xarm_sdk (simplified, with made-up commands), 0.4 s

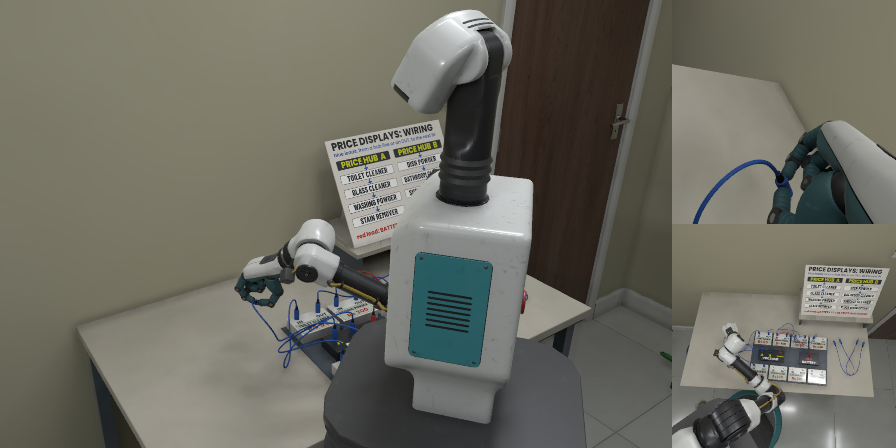R 425 -315 148, 16 -9 -98, 99 0 16, 2, tips 18 34 106, 19 58 108, 7 45 63, -10 43 56, -22 42 51. Base. Camera -63 786 899, 25 -87 -42, -96 -28 2
arm.set_servo_cartesian([425.3, -315.4, 147.7, 170.6, 5.1, 89.0])
arm.set_gripper_position(15)
arm.move_thumb(17.8, 34.4, 106.0)
arm.move_index(18.9, 57.6, 107.7)
arm.move_middle(6.8, 44.7, 63.1)
arm.move_ring(-9.9, 42.8, 56.2)
arm.move_little(-21.6, 41.6, 51.1)
base.move(0.0, 0.0, 0.0)

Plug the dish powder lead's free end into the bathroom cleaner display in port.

arm.set_servo_cartesian([391.5, -319.5, 142.4, 168.7, -2.1, 73.0])
arm.set_gripper_position(5)
arm.move_thumb(18.2, 39.2, 103.6)
arm.move_index(19.4, 52.7, 105.4)
arm.move_middle(6.8, 44.8, 63.1)
arm.move_ring(-10.0, 42.7, 55.9)
arm.move_little(-20.9, 40.7, 51.9)
base.move(-0.1, 0.1, 0.0)
